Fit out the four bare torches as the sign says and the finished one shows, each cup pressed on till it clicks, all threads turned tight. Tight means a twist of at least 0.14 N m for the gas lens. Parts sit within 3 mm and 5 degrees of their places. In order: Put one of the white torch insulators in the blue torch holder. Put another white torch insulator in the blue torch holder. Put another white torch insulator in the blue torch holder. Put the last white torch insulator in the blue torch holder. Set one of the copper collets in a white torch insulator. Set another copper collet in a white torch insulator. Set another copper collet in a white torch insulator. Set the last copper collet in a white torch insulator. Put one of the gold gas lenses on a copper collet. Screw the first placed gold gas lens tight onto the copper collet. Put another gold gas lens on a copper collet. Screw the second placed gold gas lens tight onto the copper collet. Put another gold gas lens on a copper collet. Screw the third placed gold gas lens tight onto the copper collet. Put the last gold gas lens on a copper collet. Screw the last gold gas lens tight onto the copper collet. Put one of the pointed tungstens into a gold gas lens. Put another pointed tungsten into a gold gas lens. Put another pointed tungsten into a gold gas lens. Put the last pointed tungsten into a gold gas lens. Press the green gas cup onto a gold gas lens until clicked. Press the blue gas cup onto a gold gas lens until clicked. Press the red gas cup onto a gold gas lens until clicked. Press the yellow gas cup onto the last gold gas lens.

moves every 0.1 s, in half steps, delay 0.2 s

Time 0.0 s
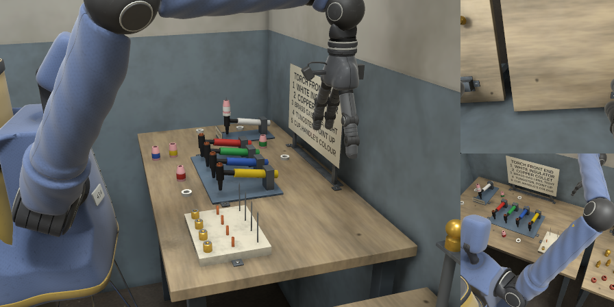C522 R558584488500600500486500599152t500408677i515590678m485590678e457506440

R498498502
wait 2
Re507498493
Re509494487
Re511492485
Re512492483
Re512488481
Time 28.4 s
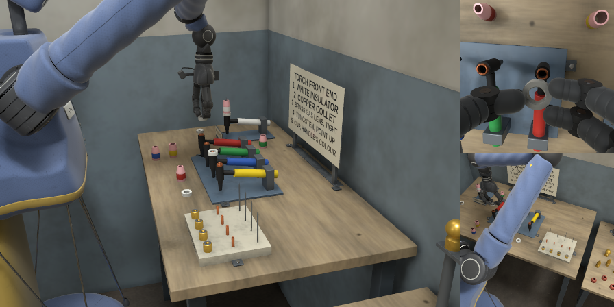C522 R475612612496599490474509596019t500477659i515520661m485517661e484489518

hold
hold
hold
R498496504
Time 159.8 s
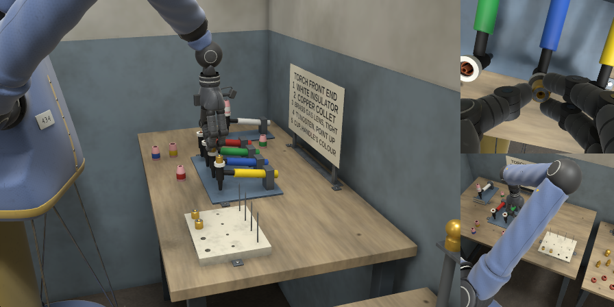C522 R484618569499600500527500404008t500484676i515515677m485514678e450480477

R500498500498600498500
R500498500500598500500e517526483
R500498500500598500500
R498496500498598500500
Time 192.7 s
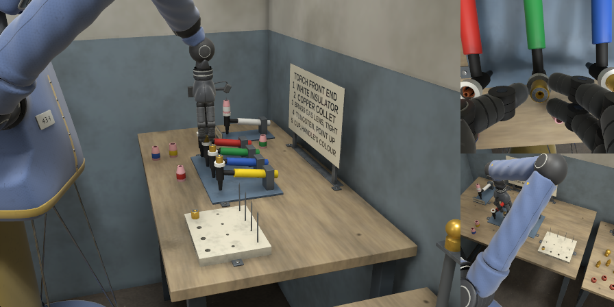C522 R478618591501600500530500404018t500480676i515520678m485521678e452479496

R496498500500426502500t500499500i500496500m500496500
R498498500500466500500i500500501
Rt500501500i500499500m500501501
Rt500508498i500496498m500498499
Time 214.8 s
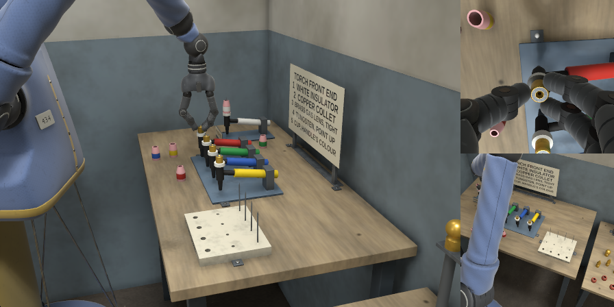C522 R472617612500600500599500517011t500481677i515515679m485514678e433463528

R498498502500508500500t500511496i500493497m500494498
R498498502500542500500t500512495i500492497m500494498
R498498504500580500500i500491496
R500498504500600500500e536526477
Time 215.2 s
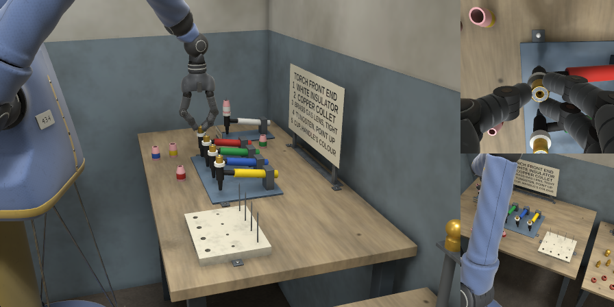C522 R472617612500600500599500513008t500484677i515515678m485513677e435464527

R500498504500602500500t500512495i500490496m500493497
R500498504498602498500t500514494i500490496m500492497
R500498504498602498500t500515494i500489496
R500498504500602500500
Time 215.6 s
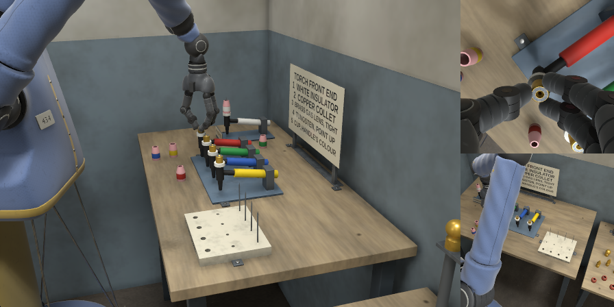C522 R472617612499600500583501445007t500484676i515514678m485513677e443470521

R500498502500602500500t500514494e534532479
R500498500500602500500
R500498500498602498500
R500498500498604500500e531534487
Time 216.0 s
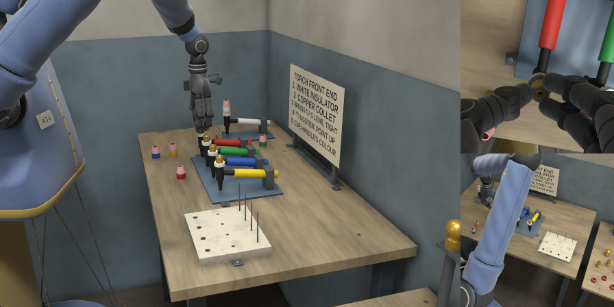C522 R473617613500600500522500403007t500484676i515514678m485513677e450477516

R500498500498604500500
R500498498500602500500
R498500498500602500500e529534484
R498498498498602500500
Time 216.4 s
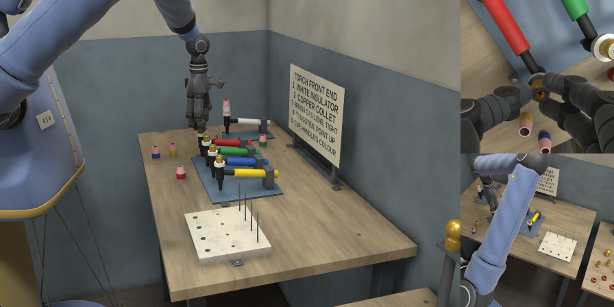C522 R473617613500600500449500414007t500484676i515514678m485513677e457484512

R498498498498602500500
R496498498498602500500e525534488
R496498498498600500500
R496500500498600500500
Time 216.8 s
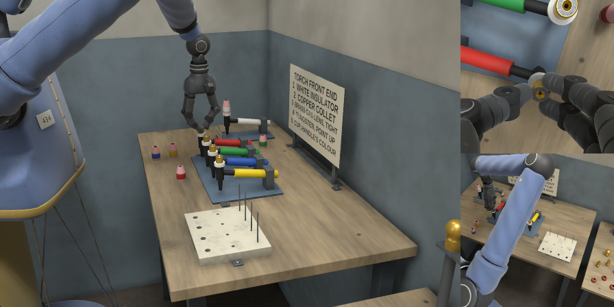C522 R474617612500600501404500473007t500484676i515514678m485513677e462491509

R494498499500598500500e521532492
R494498499500598498500
R494498499498598500500
R494500501498598500500e518530496
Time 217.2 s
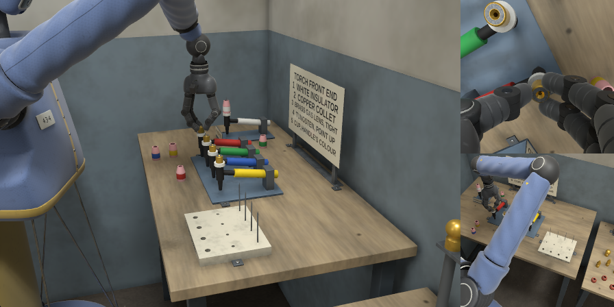C522 R474617611500600501411500545007t500484676i515514678m485513677e466497507

R494500501500596500500
R494498501500596500500
R494498501500598500500e516530497
R494500503498598500500
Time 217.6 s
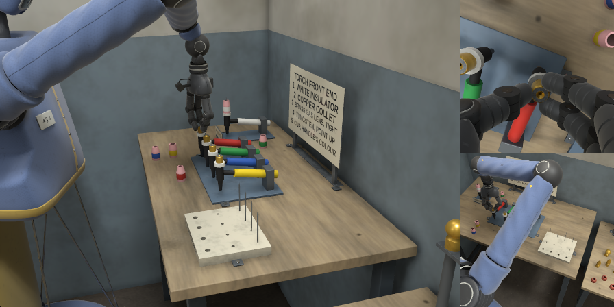C522 R473617611500600500455500589007t500484676i515514678m485513677e469502506

R494498503498598500500
R494498503500598500500t500511495i500491496m500493497e514528499
R496500504500598500500t500504499i500497499m500497499
R496498506500596500500t500499500i500501500m500501500
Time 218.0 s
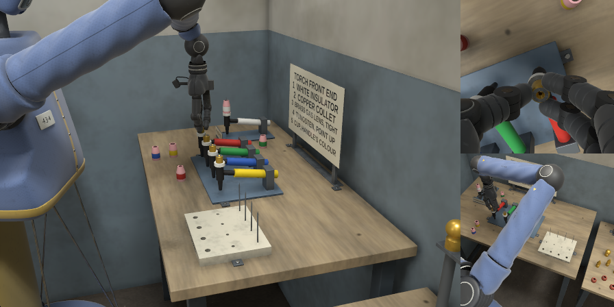C522 R473617611500600500525500597007t500484676i515514678m485513677e472508505

R496498504500546500500t500498500i500502500m500502500e506512503
R498500502500470500500t500497500i500503500m500503500
R498498502500418500500t500496500i500504500m500504500
R500498502500402500500t500492500i500509500m500510500e488476503
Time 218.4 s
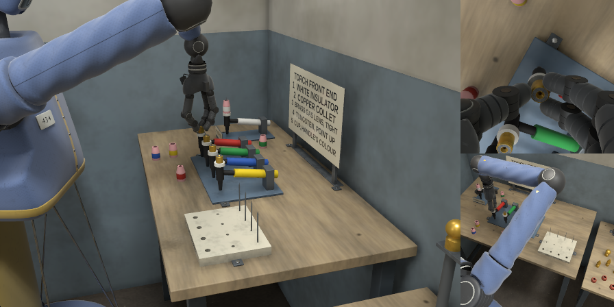C522 R472617611500600500572500570011t500482677i515516678m485515678e474511505

R500498502500402500500m500510500
R500498502500402500500t500496500i500505500
R502500500500402500500m500503501e486476503
R502498502500402500500
